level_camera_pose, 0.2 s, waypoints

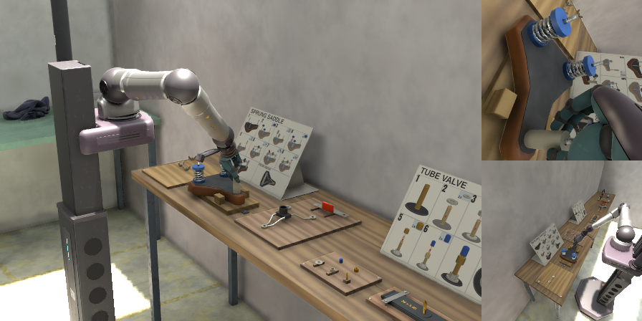R -25 761 2059, 41 91 11, -30 2 95, 19, tips 14 26 125, 24 60 126, 6 61 125, -10 43 56, -22 42 51. Base. Camera 867, 0 32 95, 100 1 0
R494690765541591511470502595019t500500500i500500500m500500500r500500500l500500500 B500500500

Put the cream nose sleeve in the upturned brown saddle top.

R494690765541591511470502595024t500497500i500503500m500503500r500499500
